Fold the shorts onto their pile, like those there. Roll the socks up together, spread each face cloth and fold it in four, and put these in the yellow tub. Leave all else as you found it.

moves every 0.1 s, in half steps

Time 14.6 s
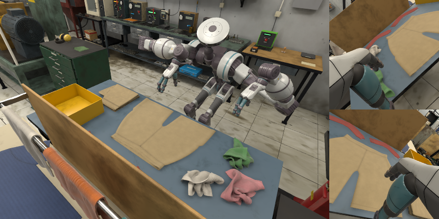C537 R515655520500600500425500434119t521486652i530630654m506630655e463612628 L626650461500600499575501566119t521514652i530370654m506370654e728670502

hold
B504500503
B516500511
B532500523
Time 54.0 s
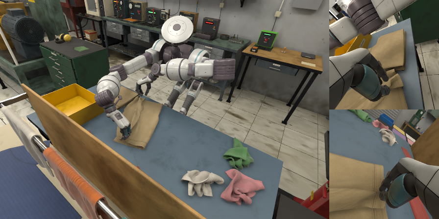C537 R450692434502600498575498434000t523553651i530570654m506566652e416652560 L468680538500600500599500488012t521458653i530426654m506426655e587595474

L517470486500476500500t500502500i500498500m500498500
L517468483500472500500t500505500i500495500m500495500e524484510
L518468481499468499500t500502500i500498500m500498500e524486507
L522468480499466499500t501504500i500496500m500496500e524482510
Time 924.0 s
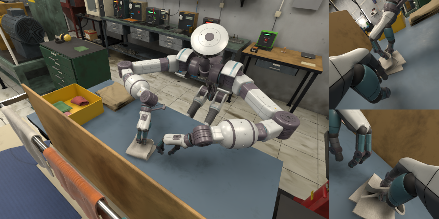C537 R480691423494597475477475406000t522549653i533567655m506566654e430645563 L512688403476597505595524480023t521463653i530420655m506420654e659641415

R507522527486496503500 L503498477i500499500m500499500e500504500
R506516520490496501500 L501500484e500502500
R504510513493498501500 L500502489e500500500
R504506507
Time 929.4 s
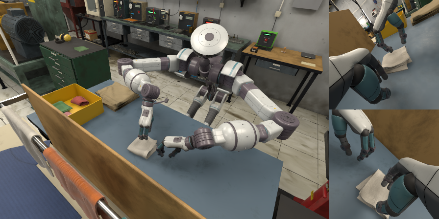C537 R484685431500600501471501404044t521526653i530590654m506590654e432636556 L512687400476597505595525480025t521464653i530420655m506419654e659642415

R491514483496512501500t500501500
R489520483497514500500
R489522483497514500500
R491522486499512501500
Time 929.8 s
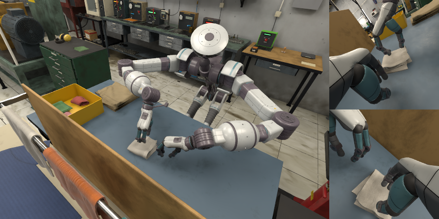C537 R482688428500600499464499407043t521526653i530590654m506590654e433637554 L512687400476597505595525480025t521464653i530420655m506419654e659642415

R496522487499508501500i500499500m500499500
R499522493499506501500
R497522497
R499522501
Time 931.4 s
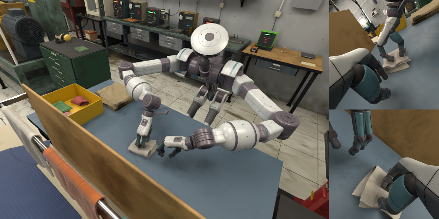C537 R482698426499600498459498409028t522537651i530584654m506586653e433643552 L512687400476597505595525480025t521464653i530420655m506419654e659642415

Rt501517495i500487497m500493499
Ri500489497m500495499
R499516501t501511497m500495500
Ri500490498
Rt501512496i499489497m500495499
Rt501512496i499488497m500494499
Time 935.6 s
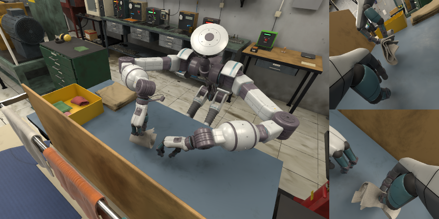C537 R478673424507598516456518412005t522546652i529571654m506572654e437627544 L512687400476597505595525480025t521464653i530420655m506419654e659642415

hold
hold
hold
hold
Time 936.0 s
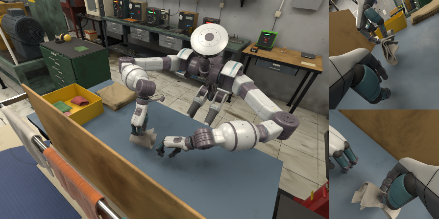C537 R478673423507598516456518412005t522546652i529571654m506572654e437627544 L512687400476597505595525480025t521464653i530420655m506419654e659642415

hold
R489486506
R475470514
R456452524500502500500e488478533
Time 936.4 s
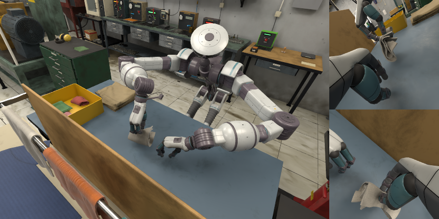C537 R476670424507598516456517412005t522546652i529571654m506572654e437627545 L512688399476597505595525480025t521464653i530420655m506419654e659642415

R445444533500504500500e486470540
R435436537
R430434540501504499500
R425436542501504499500
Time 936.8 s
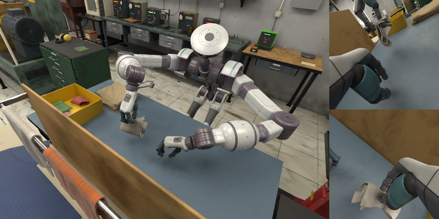C537 R462656433508598516454518413005t522546652i529571654m506572654e434622554 L512687400476597505595525480025t521464653i530420655m506419654e659642415

R421440543500504500500e486476551
R418450543500504500500
R418458543500504500500
R417468545500504500500
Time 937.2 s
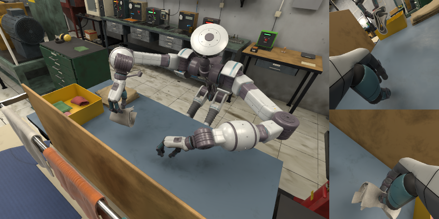C537 R446647441509598515452518414005t522546652i529571654m506572654e431618564 L512687400476597505595525480025t521464653i530420655m506419654e659642415

R414476545501506501500e489494548
R408480545501506501500e490492547
R404484546500506500500e490496547
R399484549500506500500
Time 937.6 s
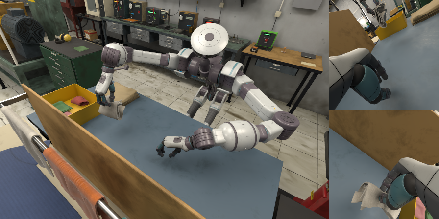C537 R427643450509598515448518416005t522546652i529571654m506572654e429618574 L512687400476597505595525480025t521464653i530420655m506419654e659642415

R396488549500506500500
R394488550501506501500m501490496
R393490549501506501500e493502535
R393490549499506501500e499498535
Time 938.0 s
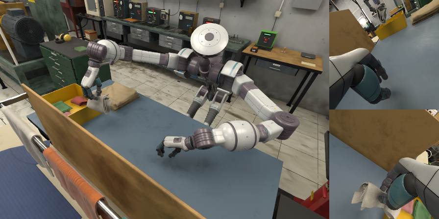C537 R406641460510598515445518419005t522546652i529571654m506572654e428619581 L512688400476597505595525480025t521464653i530420655m506419654e659642415

R396490549499506501500e497496528
R399494549500506503500i500483493e497500520
R404496546501504501500e499500513
R410500543e499502510
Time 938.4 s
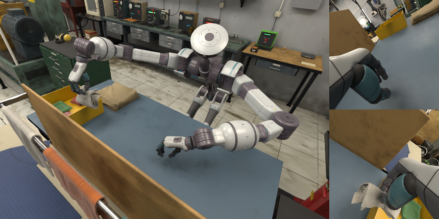C537 R386639470511598515442518420005t521546652i528571654m506572654e427619586 L512688400476597505595525480025t521464653i530420655m506419654e659642415

R413504543500502500500e500504514
R414516545e499506513
R413532546501502501500e497510509
R414548545503500500500e499516507
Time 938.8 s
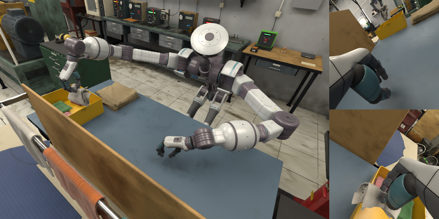C537 R368643479511598515442519421005t521546652i528571654m506572654e427620588 L512687400476597505595525480025t521464653i530420655m506419654e659642415

R423560542
R437564533503500500500
R455566523503500500500
R476564513504500499500
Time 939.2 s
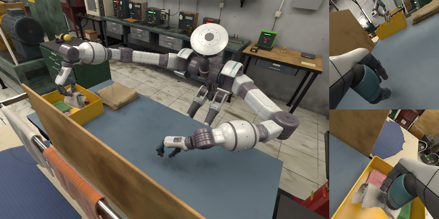C537 R357656485513598517442521421005t521546652i528571654m506572654e426625588 L512687400476597505595525480025t521464653i530420655m506419654e659642415

R493566507
R501566504504502499500e499520513
R503568506
R504562507
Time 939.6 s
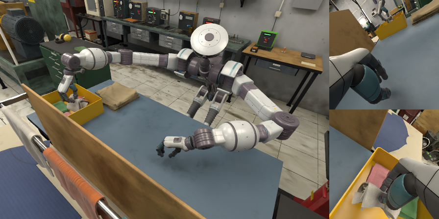C537 R357670486514597519442524422005t521546652i528571654m506572654e426629590 L512688400476597505595525480025t521464653i530420655m506419654e659642415

R507556507501500499500
R509544511
R511536514
R513528521
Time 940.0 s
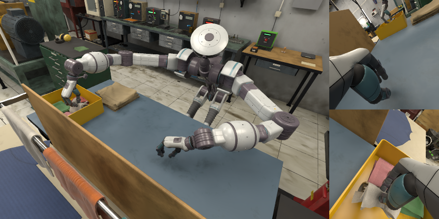C537 R359679489514597520442524422005t521546652i528571654m506572654e426634594 L512688399476597505595525480025t521464653i530420655m506419654e659642415

R517524522
R517522522
R517522522
R517522522
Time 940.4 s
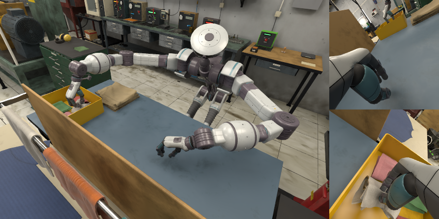C537 R362683493514597520442524422005t521546652i528571654m506572654e426636601 L512688400476597505595525480025t521464653i530420655m506419654e659642415

R517520525e503502537
R517518525497500500500e503502540
R516516524e503502537
R516518521499500501500
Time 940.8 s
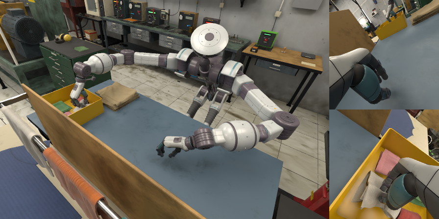C537 R365687498513597519442523422005t521546652i528571654m506572654e427637609 L512687400476597505595525480025t521464653i530420655m506419654e659642415

R514516517499500501500
R510518513496500501500
R506518508
R501520504496500501500
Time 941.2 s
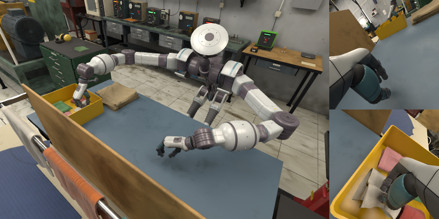C537 R368691500512598517442521421005t521546652i528571654m506572654e427638614 L512687400476597505595525480025t521464653i530420655m506419654e659642415

R500518500496500501500
R499520499496500504500
R497518497494500506500
R497518497493500504500
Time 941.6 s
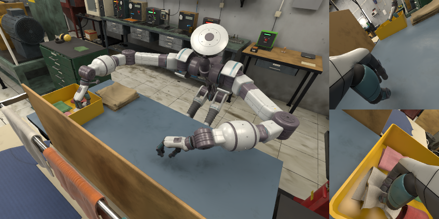C537 R367694500509599513441516421005t521546652i528571654m506572654e428640616 L512688400476597505595525480025t521464653i530420655m506419654e659642415

R496514496493500504500
R496512493
R496510496497500503500
R497508497
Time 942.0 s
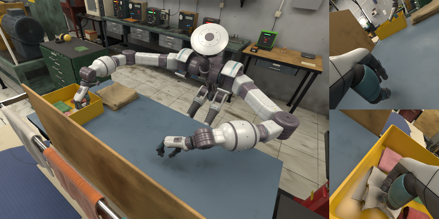C537 R366696499507599510441513420005t521546652i528571654m506572655e428641617 L512687400476597505595525480025t521464653i530420655m506419654e659642415

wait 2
Rt503524491i501485494m500491496
Rt502514496i501491498m500495498
R501506501499500501500t500501500i501499500m500499499
R503506503493500504500t500497501i500502501m500501500
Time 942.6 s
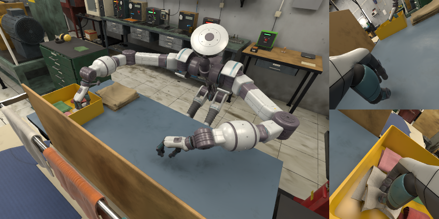C537 R366696499506599509441511420008t521544653i530571654m506572654e428641618 L512688400476597505595525480025t521464653i530420655m506419654e659642415

R504506507492500506500t500496500i500504500m500503500
R503506508493500504500t500496500i500504500m500503500
R503506506496500504500i500504500m500503500
R501506504t500497500i500505500m500504500
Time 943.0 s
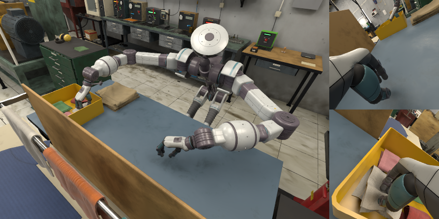C537 R367696500503600505441505419016t521539653i530575654m506576654e429641622 L512687400476597505595525480025t521464653i530420655m506419654e659642415

R503504506499500501500t500496499i501506500m500505500
R503504506497500500500t500496500i501506501m500505501
R503504506t500496500i500506501m500505501
R503504503499500501500t501496500m500504500
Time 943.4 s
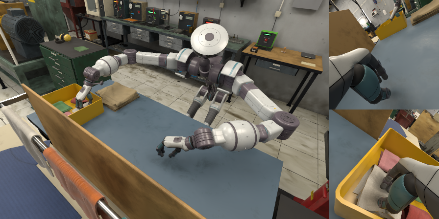C537 R368696501502600503441504419026t521535653i530581655m506581654e430641625 L512687400476597505595525480025t521464653i530420655m506419654e659642415

R503504503t501495500i500506500m500506500
R501504504
R503504506500500500500t500495500i500506500m500505500
Rm500504500
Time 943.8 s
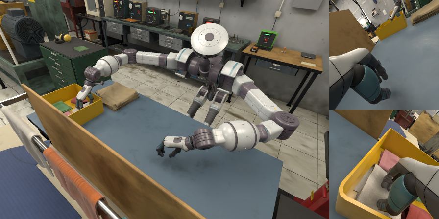C537 R368696501501600503441503419036t521530653i530586654m506586654e430641626 L512687400476597505595525480025t521464653i530420655m506419654e659642415

R503504506499500501500t500495500i500505500m500505501
R501502504t500498500
R503502506
R503502503499500499500i500500501m500499500
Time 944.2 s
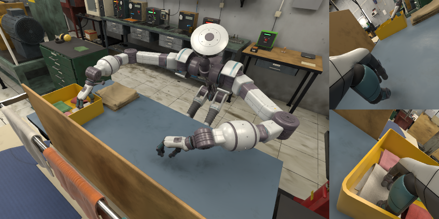C537 R369696502500600502441502419042t521528653i530590654m506590655e430641628 L512687400476597505595525480025t521464653i530420655m506419654e659642415

Rt500501500m500499500
R501502501500500500500t500506499i500496499m500497499
Rt501511498i500494498m500496499
R500498500t501509499
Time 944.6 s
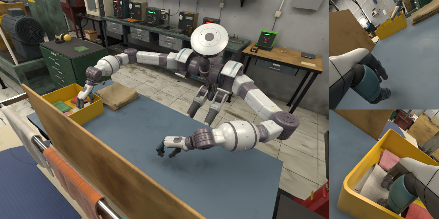C537 R369696502500600501441501419030t522535651i530585653m506586654e431641628 L512688400476597505595525480025t521464653i530420655m506419654e659642415

R500494500501500499500t500504500i500497500
R499488499503500497500
R499482499503500497500t500498501i500500501
R500476497504500496500t500498501m500499501
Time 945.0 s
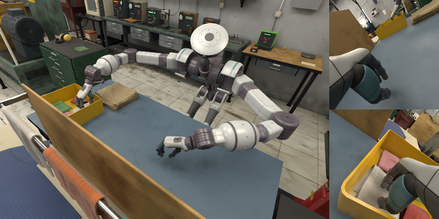C537 R369694502502600503441503419028t522537652i530584654m506585653e430641627 L512687400476597505595525480025t521464653i530420655m506419654e659642415

R499474499t500492501i500503501m500502501e496486487
R497472497504500499500i500503501m500503501
R497466497504500499500i500503500
R496460496m500501500
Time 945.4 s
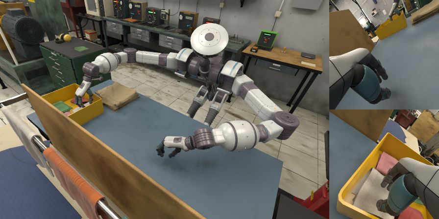C537 R368687502504600506441507419038t522529653i530587655m506588655e430639625 L512688400476597505595525480025t521464653i530420655m506419654e659642415

R490452496503500497500
R487446496503500497500t500499500
R486442494503500497500
R483442497504500499500
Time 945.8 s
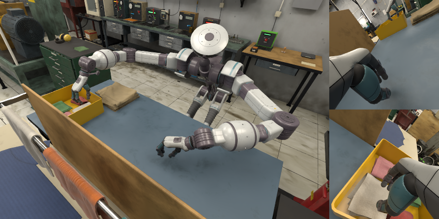C537 R366676501505600507441509420039t522528653i530588655m506588655e429637621 L512688400476597505595525480025t521464653i530420655m506419654e659642415

R482444499504500499500
R482446502
R479454507t500498500i500501500m500501500e498482487
R477460512500502500500e497478489
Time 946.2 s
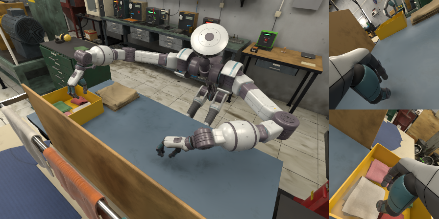C537 R362666502506599509441510420041t522528653i530588655m506588655e428634617 L512688399476597505595525480025t521464653i530420655m506419654e659642415

R470464516500504500500i500502500m500502500
R465472522500504500500i500501500
R462474524500504500500t500499500i500501500m500502500
R463478526500506500500
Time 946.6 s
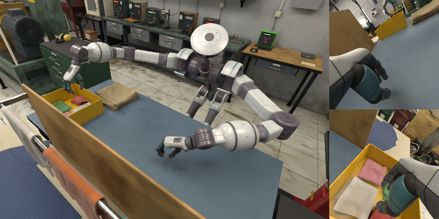C537 R355660506507599508439511422043t521526653i530590655m506590655e428631615 L512688400476597505595525480025t521464653i530420655m506419654e659642415

R470484521
R479490516501504501500
R487494510
hold
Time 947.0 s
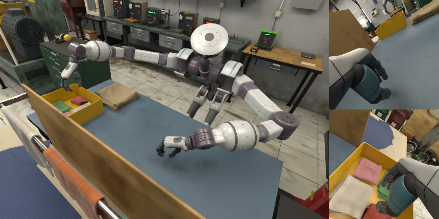C537 R351658509507599509437511423044t521526653i530590655m506591655e428630615 L512687400476597505595525480025t521464653i530420655m506419654e659642415

R499500501
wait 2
R489502500t500499500i500501500
R476506499500498500500m500501500
R462510499500496500500
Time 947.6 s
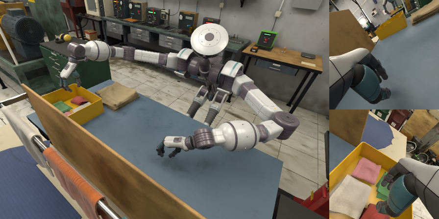C537 R349658509506599509437511423045t521526653i530591655m506591655e427630613 L512687400476597505595525480025t521464653i530420655m506419654e659642415

R453514499500496500500t500499500i500501500
R446516500499496501500
R445520499499496501500t500498501i500501500m500501500
R449524498
